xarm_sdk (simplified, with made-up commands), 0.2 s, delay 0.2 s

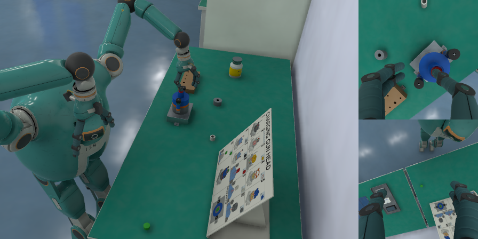R 322 -187 395, 0 0 -100, 0 100 0, 126, tips 0 -75 146, 12 74 147, -12 74 147. L 296 497 162, 19 -1 -98, -51 -86 -9, 56, tips 0 37 146, 12 -36 146, -12 -36 147. Base. Camera 867 -711 1067, -35 69 -64, 88 47 3
right.set_servo_cartesian([321.8, -187.3, 395.0, -180.0, 0.3, -180.0])
right.set_gripper_position(850)
right.move_thumb(0.0, -74.9, 145.6)
right.move_index(11.5, 73.6, 146.7)
right.move_middle(-11.5, 73.6, 146.7)
left.set_servo_cartesian([295.9, 497.0, 161.7, -174.8, -9.4, -31.7])
left.set_gripper_position(374)
left.move_thumb(0.0, 37.0, 146.2)
left.move_index(11.5, -35.7, 146.4)
left.move_middle(-11.5, -35.6, 146.6)
base.move(0.0, 0.0, 0.0)

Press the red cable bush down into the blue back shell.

right.set_servo_cartesian([322.0, -187.1, 395.1, -180.0, 0.3, -180.0])
left.set_servo_cartesian([297.1, 498.1, 158.2, -178.3, -3.7, -31.5])
left.set_gripper_position(369)
left.move_thumb(0.0, 36.1, 145.7)
left.move_index(11.5, -35.6, 146.5)
left.move_middle(-11.5, -35.4, 146.5)
